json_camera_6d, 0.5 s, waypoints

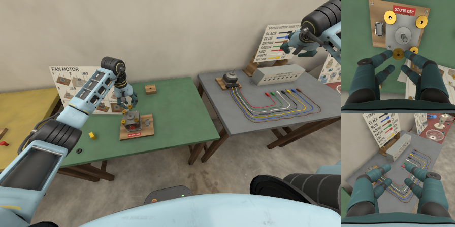R 518 -266 461, 58 -11 81, 71 56 -43, 28, tips 18 -22 131, 19 22 131, -19 22 131, -19 -23 131. L -226 -51 627, 0 61 79, -96 23 -18, 21, tips 19 19 132, 19 -19 132, -19 -15 130, -19 14 130. Base. Camera 1445, 0 -61 -79
{"right": {"position": [0.518, -0.266, 0.461], "rotation": [0.403, -0.820, -0.405, 0.708, 0.560, -0.429], "gripper": 0.028, "thumb": [0.018, -0.022, 0.131], "index": [0.019, 0.022, 0.131], "middle": [-0.019, 0.022, 0.131], "ring": [-0.019, -0.023, 0.131]}, "left": {"position": [-0.226, -0.051, 0.627], "rotation": [0.286, 0.760, -0.584, -0.958, 0.225, -0.176], "gripper": 0.021, "thumb": [0.019, 0.019, 0.132], "index": [0.019, -0.019, 0.132], "middle": [-0.019, -0.015, 0.130], "ring": [-0.019, 0.014, 0.130]}, "base": [0.000, 0.000, 0.000]}

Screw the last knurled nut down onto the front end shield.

{"right": {"position": [0.518, -0.266, 0.461], "rotation": [0.404, -0.820, -0.405, 0.708, 0.561, -0.429], "gripper": 0.028, "thumb": [0.018, -0.022, 0.131], "index": [0.019, 0.022, 0.131], "middle": [-0.019, 0.023, 0.131], "ring": [-0.019, -0.022, 0.131]}, "left": {"position": [-0.208, -0.044, 0.646], "rotation": [0.509, 0.685, -0.521, -0.861, 0.406, -0.306], "gripper": 0.006, "thumb": [0.019, 0.017, 0.131], "index": [0.019, -0.016, 0.131], "middle": [-0.019, -0.015, 0.130], "ring": [-0.019, 0.015, 0.130]}, "base": [0.000, 0.000, 0.000]}
